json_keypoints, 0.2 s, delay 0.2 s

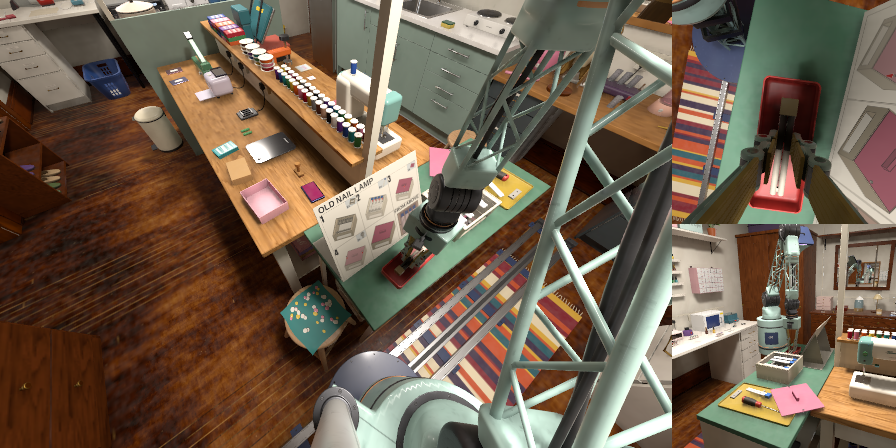R 456 182 847, -1 0 -100, 33 94 -1, 22. Base. Camera 41 245 1565, 48 27 -83, 50 -87 0
{"arm": {"points": [456.7, 181.9, 967.3, 448.8, 161.6, 847.4, 462.9, 201.5, 847.2]}, "base": [0.0, 0.0, 0.000]}

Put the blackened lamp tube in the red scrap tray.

{"arm": {"points": [456.6, 182.0, 950.8, 450.3, 164.8, 830.8, 462.6, 199.2, 830.8]}}
